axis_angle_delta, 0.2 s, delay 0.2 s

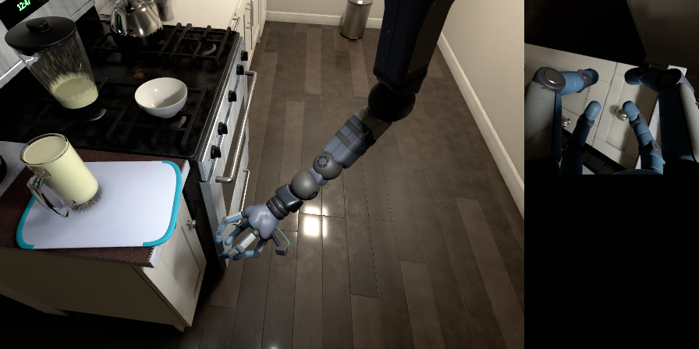R 109 300 68, 29 81 -51, 79 10 61, 48, tips 0 -32 146, 32 0 147, 0 32 147, -32 0 147. Base. Camera -157 487 774, 40 -47 -79, -75 -66 2

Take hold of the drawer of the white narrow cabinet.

position: 0.1 0.0 0.0; rotation: -0.13 -0.59 -0.80 0.1; gripper: 4.7; thumb: 0.0 0.0 0.0; index: 0.1 0.0 0.0; middle: 0.0 0.1 0.0; ring: -0.1 0.0 0.0
base: -2.2 5.0 -14.2
